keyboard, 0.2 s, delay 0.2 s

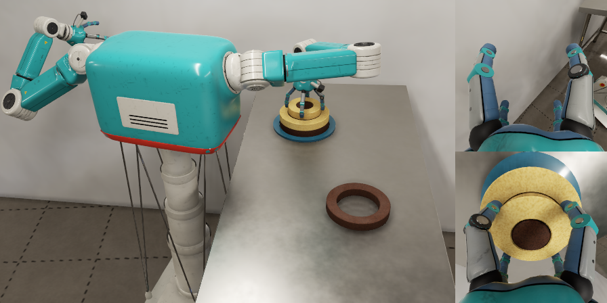R 221 876 1521, 0 100 -1, -96 0 28, 113, tips 0 -63 124, 63 0 123, 0 63 123, -63 0 123. L -557 673 1759, 54 55 64, 84 -29 -47, 126, tips 0 73 123, 73 0 123, 0 -73 123, -73 0 123. Base. Camera 962, -4 57 82, 100 7 0

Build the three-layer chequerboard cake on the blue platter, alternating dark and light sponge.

R> z5 thumb 0 -12 -3 index 30 1 -9 middle 1 19 -2 ring -30 1 -8
